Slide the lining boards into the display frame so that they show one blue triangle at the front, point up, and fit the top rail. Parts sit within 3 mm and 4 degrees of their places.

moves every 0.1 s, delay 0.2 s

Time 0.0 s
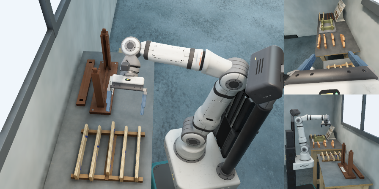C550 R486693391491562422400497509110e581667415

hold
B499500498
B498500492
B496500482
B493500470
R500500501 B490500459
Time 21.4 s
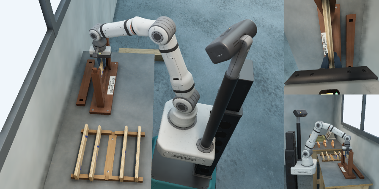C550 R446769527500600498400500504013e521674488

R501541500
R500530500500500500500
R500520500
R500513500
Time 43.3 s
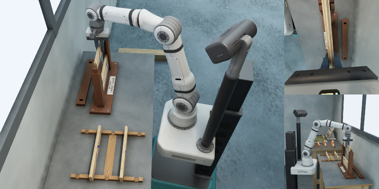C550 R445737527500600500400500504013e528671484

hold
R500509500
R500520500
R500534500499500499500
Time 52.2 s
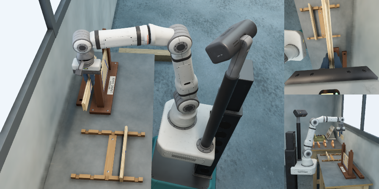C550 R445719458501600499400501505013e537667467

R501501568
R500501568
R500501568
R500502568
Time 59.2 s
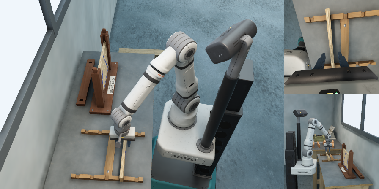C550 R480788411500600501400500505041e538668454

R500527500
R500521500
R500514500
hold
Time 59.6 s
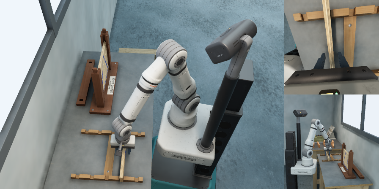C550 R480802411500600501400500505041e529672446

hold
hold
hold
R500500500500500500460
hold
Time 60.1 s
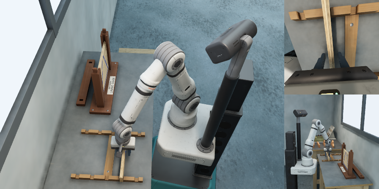C550 R480805411500600500400500505041e527673445

hold
hold
hold
hold
hold
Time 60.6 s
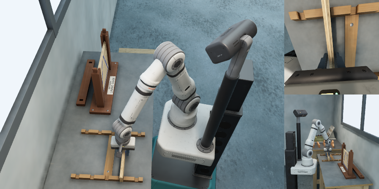C550 R480805411500600500400500505022e526673445

hold
R500498500
R500490500
R500480500
R500465500
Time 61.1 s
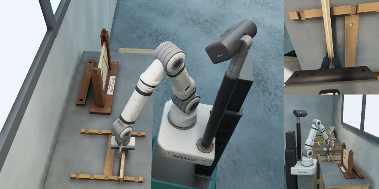C550 R480804411500600501400500505013e527673445

R499452500
R499443503
R497439506
R495437511
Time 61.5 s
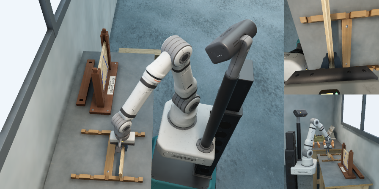C550 R480787411500600500400500505013e539668454

R493438516
R491439519
R490440520
R490440521
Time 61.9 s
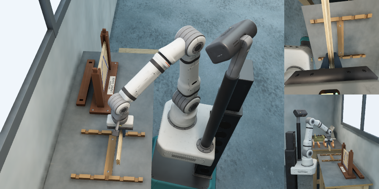C550 R478763415500600500400500505013e548666462

R489441523
R488445529
R486451536
R485462545
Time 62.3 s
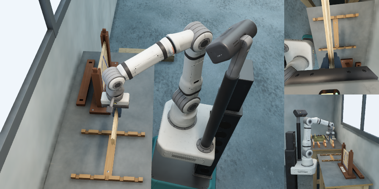C550 R473734426500600500400500505013e556665467

R484474553
R483487559
R482497562
R482501563
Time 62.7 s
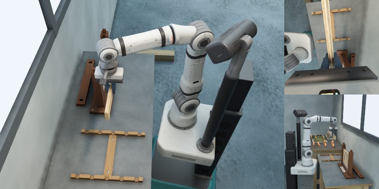C550 R467720443500600500400500505013e557665468

R483501564
R483502564
R482502563
R482502563
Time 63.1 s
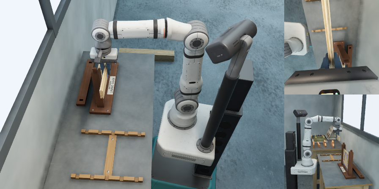C550 R460719470501600499400501505013e552665468

R483502564
R483502564
R483502562
R485505557
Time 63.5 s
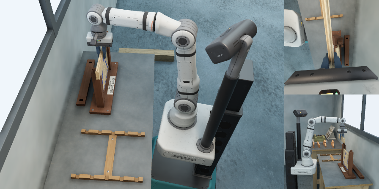C550 R452719501501600499400501505013e538667475

R488509550
R493512535
R497512520
R499507509
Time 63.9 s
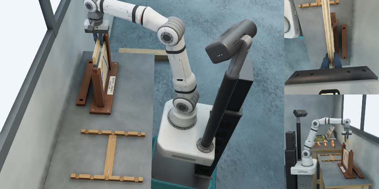C550 R446720522501600499400501505013e530670482

hold
hold
hold
R500510499
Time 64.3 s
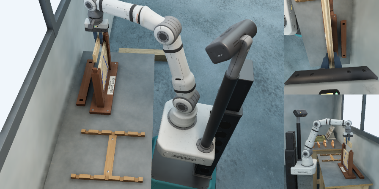C550 R445724527500600500400500505013e527671484

R500520499
R500524499
R501523500
R501519500
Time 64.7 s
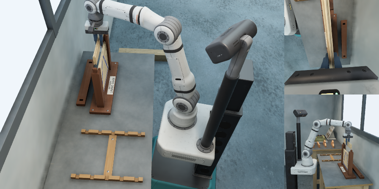C550 R445728527500600500400500505013e528671484

R500513500
R500506500
hold
R500500500
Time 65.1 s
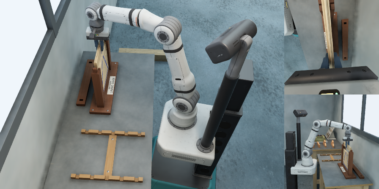C550 R445736527500600500400500505013e528671484

hold
R500501500
R500507500
R500514500
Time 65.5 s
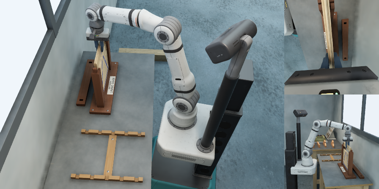C550 R445737527500600500400500505013e527671484

R500517500
R501517500
R501515500
R500511500
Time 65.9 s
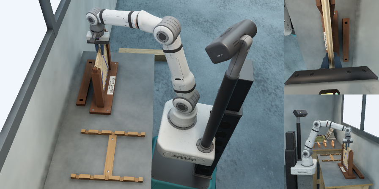C550 R445743527500600500400500505013e527671484

R500506500
hold
hold
hold
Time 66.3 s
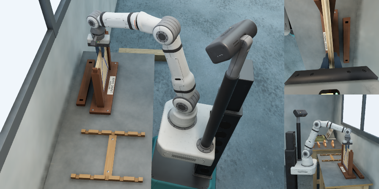C550 R446747527500600500400500505013e526672485

R500502499500500500528
hold
hold
hold
hold
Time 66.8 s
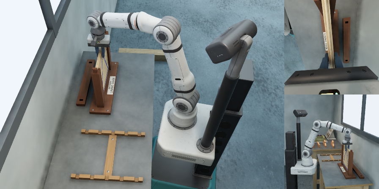C550 R446747527500600500400500505022e527672485

hold
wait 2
R500498500
R500495500e499496501
R500491500e499490501
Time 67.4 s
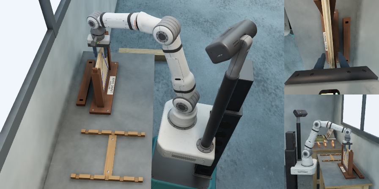C550 R446747527500600500400500505041e527672485

R500486500e499485501
R500482500e499482500
R500477500e500480500
R501473500e500479500
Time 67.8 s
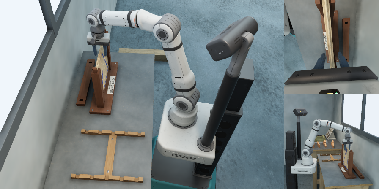C550 R445742527500600500400500505041e526666485

R501476500e500479500
R500480500e499480500
R500481500e499480501
R500479500e499480500
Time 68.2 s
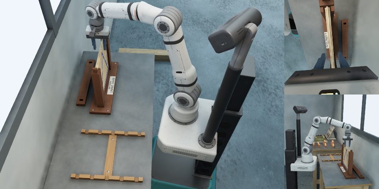C550 R446733527500600500400500505041e527659484

R500480500e499480500
R500480500e499480500
R500480500e499480500
R500479500e499480500
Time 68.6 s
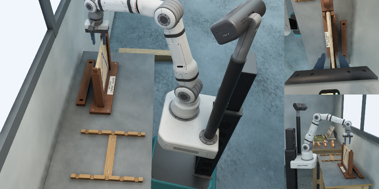C550 R446724527500600500400500505041e527650485

R500480500e499480500
R500480500e499480500
R500480500e499480500
R501479500e500480500
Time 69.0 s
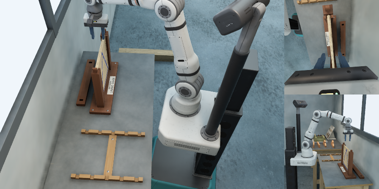C550 R445715527500600500400500505041e527641485

R501481500e499480500
R500480500e499480500
R500480500e499480500
R500479500e499480500
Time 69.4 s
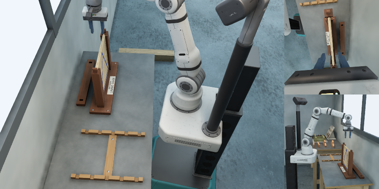C550 R446706527500600500400500505041e527632484

R500480500e499480500
R500480500e499480500
R500481500e499480500
R500482500e499480500
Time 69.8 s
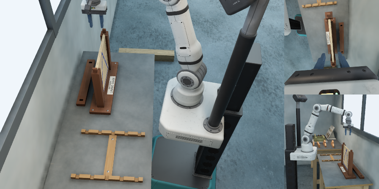C550 R445697527500600500400500505041e527624485

R501485500e499480501
R501489500e499485501
R500494500e499493501
hold
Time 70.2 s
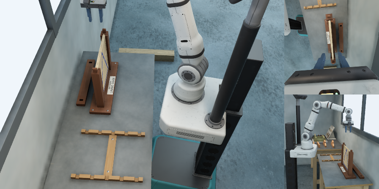C550 R446690527500600500400500505041e527615485

hold
hold
R500500500500500500533
R496507501501500500500
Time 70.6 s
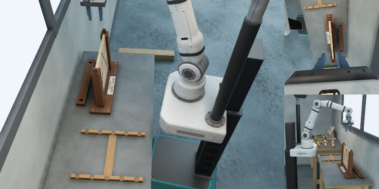C550 R445689527500600500400500505041e526613485

R491517502
R483529504503500499500
R477539505504500499500
R472547505505500500500
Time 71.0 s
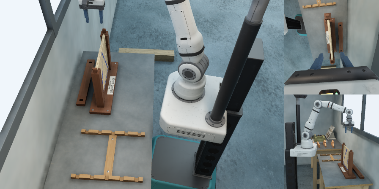C550 R443694527500600501400500505061e524614485

R471552506505500501500
R473556507505500500500
R476558507506500500500
R482560506506499500500
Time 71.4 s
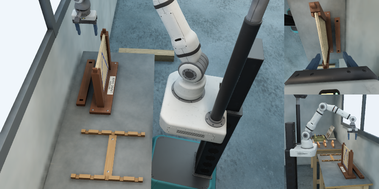C550 R431715530501600508400501505074e511621489

R488561505506499500500
R493562505506500501500
R495562505506500501500
R496562505506500500500
